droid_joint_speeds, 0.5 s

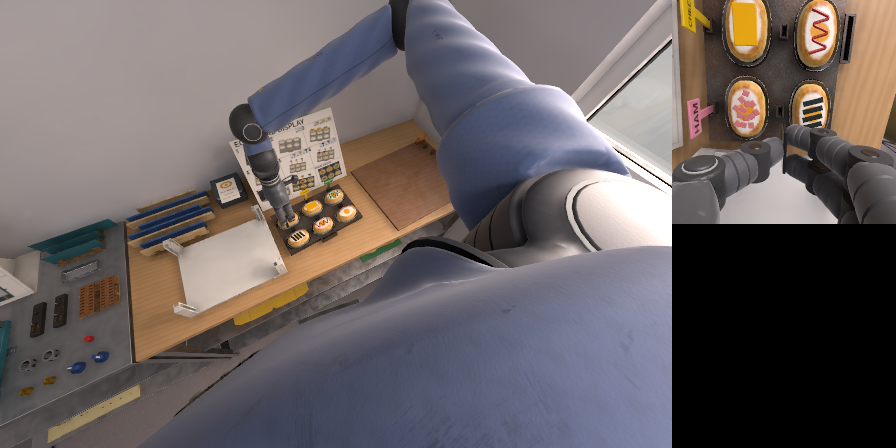R joints 89 32 -112 116 -70 -6 -7, 593 -104 139, -9 1 -100, -100 0 9, 0, tips 0 -10 177, 15 10 178, -15 11 178. Torso joints 915. Base. Head -31 60. Camera 115 -39 863, 42 -25 -87, -51 -86 0

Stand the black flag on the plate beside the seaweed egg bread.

[-0.03, 0.05, -0.02, -0.01, 0.03, -0.04, -0.04, 1.00, 0.000, 0.000, 0.000, 0.000, 0.000, 0.000, 0.000, 0.000, 0.000, 0.000, 0.000, 0.000, 0.000, 0.00, 0.00]
